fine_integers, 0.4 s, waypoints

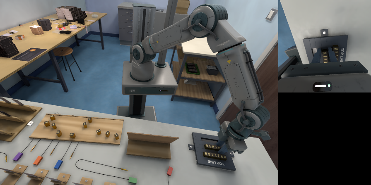R 543 317 835, 0 0 -100, 98 -21 0, 25. Base. Camera 793 -91 1381, -74 8 -66, 6 100 6
54335,31661,83549,-24381,-19782,-20,2522,0,0,0

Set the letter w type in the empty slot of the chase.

53568,30288,85357,-24552,-19574,-38,2522,-4,0,2
